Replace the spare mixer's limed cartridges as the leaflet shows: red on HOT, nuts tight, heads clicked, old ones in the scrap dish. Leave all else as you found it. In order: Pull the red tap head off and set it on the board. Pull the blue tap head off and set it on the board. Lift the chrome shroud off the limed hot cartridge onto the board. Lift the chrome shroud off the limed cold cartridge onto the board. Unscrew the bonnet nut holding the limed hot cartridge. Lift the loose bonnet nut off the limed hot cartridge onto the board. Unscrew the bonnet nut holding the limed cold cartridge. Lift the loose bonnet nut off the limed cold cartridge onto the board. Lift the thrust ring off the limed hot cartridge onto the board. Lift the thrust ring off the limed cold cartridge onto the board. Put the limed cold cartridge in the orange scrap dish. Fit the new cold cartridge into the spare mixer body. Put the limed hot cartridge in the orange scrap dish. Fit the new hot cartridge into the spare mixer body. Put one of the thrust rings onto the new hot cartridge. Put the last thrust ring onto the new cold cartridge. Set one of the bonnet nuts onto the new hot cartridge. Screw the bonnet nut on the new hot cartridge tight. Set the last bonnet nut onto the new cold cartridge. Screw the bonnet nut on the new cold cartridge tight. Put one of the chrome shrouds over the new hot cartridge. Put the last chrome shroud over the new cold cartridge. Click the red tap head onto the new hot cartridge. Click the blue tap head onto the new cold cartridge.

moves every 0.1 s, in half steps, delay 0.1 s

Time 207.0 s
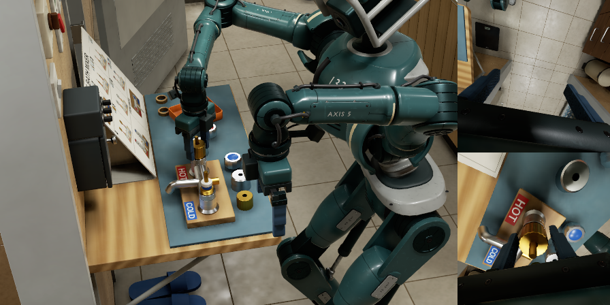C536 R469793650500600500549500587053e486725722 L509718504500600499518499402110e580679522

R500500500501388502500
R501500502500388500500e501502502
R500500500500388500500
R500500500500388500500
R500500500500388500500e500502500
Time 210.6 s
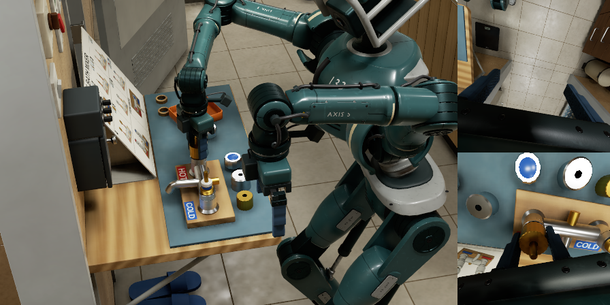C536 R469793650500600501545501411042e486723721 L509718504500600499518499402110e580679522

R503500501499610498500
R503500501497610499500e503490501
R503500501498610501500
R503500501498608501500
R503500501497610499500
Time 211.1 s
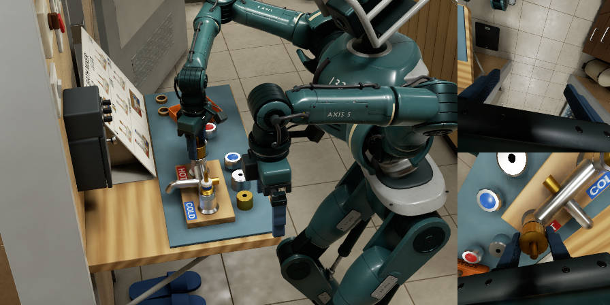C536 R469793650500600501449501414042e486721721 L509718504500600499518499402110e580679522

R502500499497608499500e501492497
R502500499498604501500
R502500499498582501500
R502500499498556501511
R500500500498528501500
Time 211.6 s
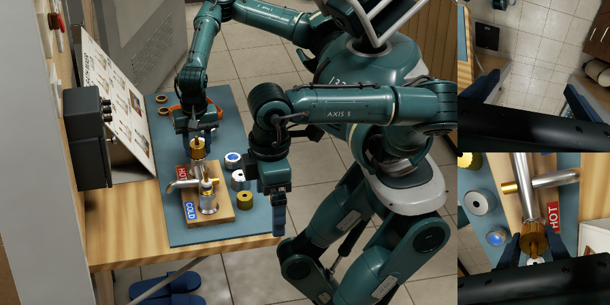C536 R469793650501600501402501482043e487720720 L509718504500600499518499402110e580679522

hold
hold
R500500500500492500500
R502500499500454500500
R500500500500412500500e499500498
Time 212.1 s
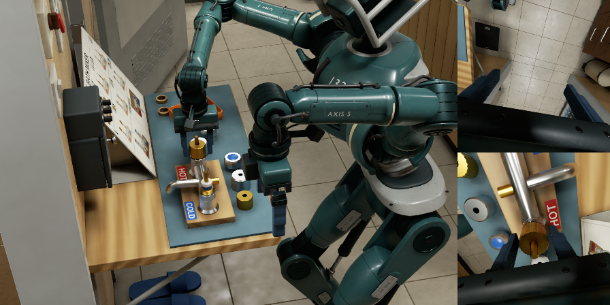C536 R469793650500600500401500485053e487720721 L509718504500600499518499402110e580679522

R500500500501392502500
R500500500501390502500
R500502500502388499500
R500500500502388499500e499502498
R500500500500390500500
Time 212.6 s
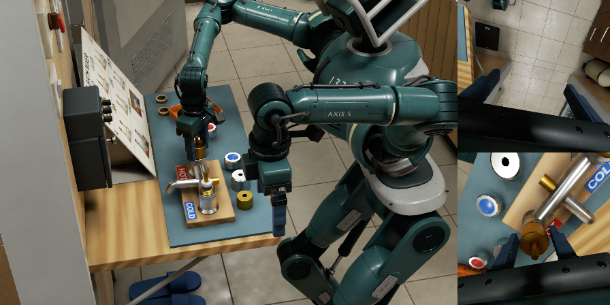C536 R469793650501600501458501409053e486722721 L509718504500600499518499402110e580679522

R500500500500390500500
R500500500500388500500e499502498
R500500500501388502500
R500500500501386502500
R500500500500388500500
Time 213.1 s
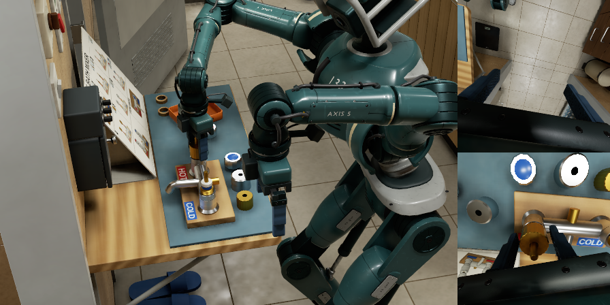C536 R469793650500600500555500416053e486722721 L509718504500600499518499402110e580679522

R498500501500388500500e500502500
R498500501501388502500
R500500500501388502500
R500500500502388499500e499500498
R500500500502388499500
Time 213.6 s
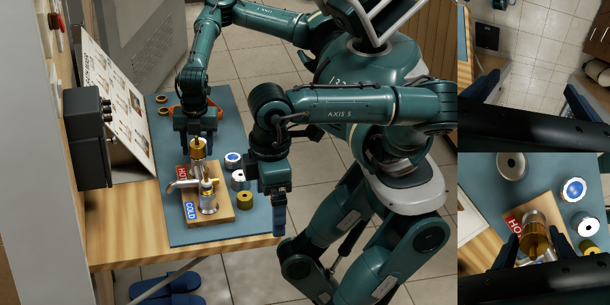C536 R469793650500600500600500503053e486724722 L509718504500600499518499402110e580679522

R500500500501386502500
R500500500500388500500
R500500500500388500500e500502500
R500500500500390500500
R500500500501390502500
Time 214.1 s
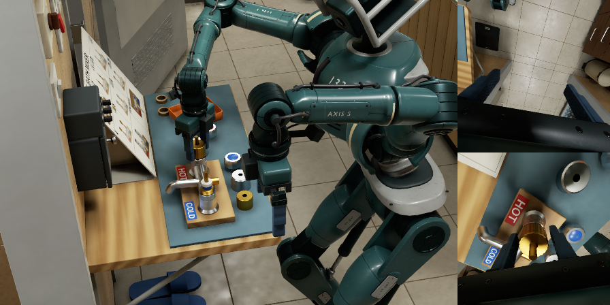C536 R469793650500600500549499587053e486725722 L509718504500600499518499402110e580679522

R500500500500388500500e500502500
R500500500500388500500
R500500500500388500500
R500500500501388502500e500500500
R500500500501388502500
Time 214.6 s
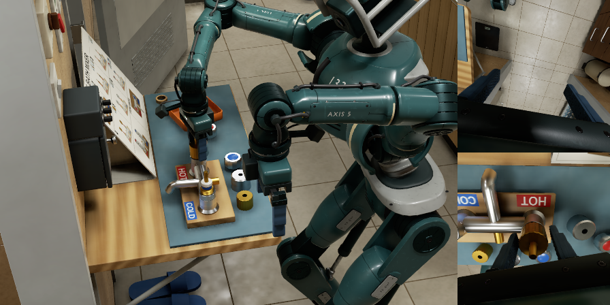C536 R469793650500600500451500587053e486726722 L509718504500600499518499402110e580679522

R500500500500396500500
R500500500500434500500
R500500500500474500500
hold
R500500500500500500482
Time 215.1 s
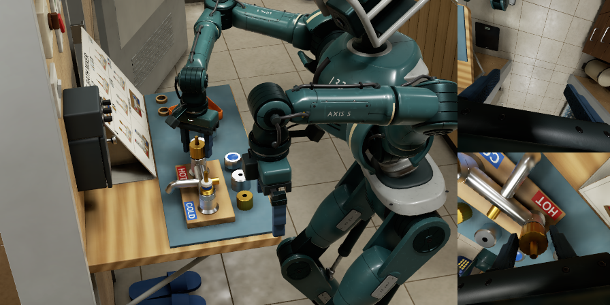C536 R469793650500600500410500544053e486727722 L509718504500600499518499402110e580679522

R500500500
hold
hold
hold
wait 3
R500500500500544500500e501492502
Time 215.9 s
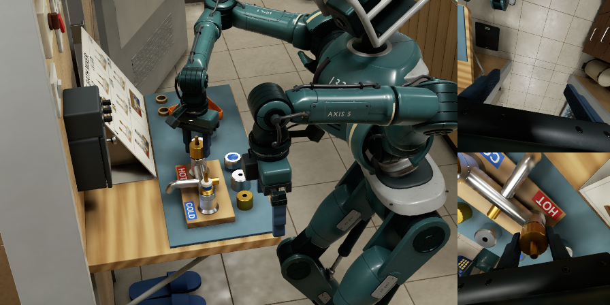C536 R469793650500600500410500544042e486727722 L509718504500600499518499402110e580679522

R500500500500588500500
R500500500499608498500
R500500500499610498500e501496502
R500500500500610500500
R498500501500608500500
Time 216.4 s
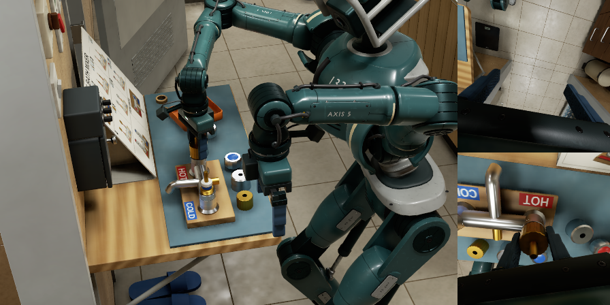C536 R469793650500600500460500592042e486726722 L509718504500600499518499402110e580679522

R498500501500610500500e500496500
R498500501498610501500
R498500501498610501500
R498500501498608501500e502496504
R498500501498610501500
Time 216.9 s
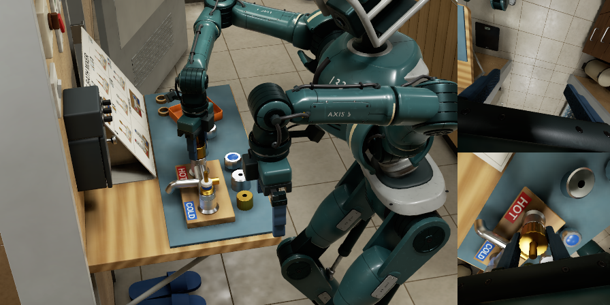C536 R469793650500600501554499584041e486725721 L509718504500600499518499402110e580679522

R499500503498610501500
R499500503498610501500e502494504
R499500503498610501500
R499500503498610501500
R501500502498610501500e503496505
